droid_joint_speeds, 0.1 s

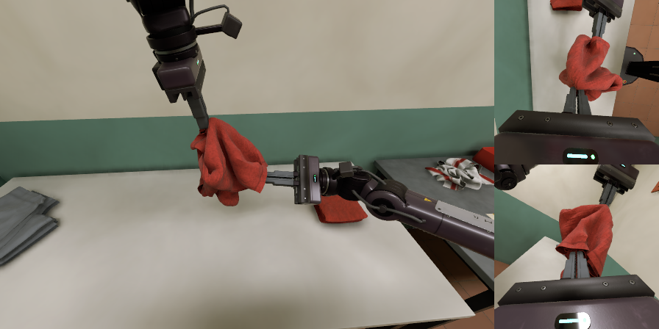R joints 75 63 -90 111 7 46 45, 464 -25 357, -5 99 9, 83 -1 56, 2. L joints 155 22 -123 88 -79 55 66, 481 108 490, 15 -13 -98, -98 -11 -14, 3. Torso joints 738. Base. Head 3 39. Camera 141 3 660, 77 4 -63, 5 -100 0

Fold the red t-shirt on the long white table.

[0.46, 0.13, 0.11, 0.05, -0.72, 0.00, 0.31, 1.00, 0.00, 0.25, 0.14, 0.20, 0.13, -0.18, 0.19, 1.00, 0.004, 0.000, 0.000, 0.00, 0.00, 0.00]
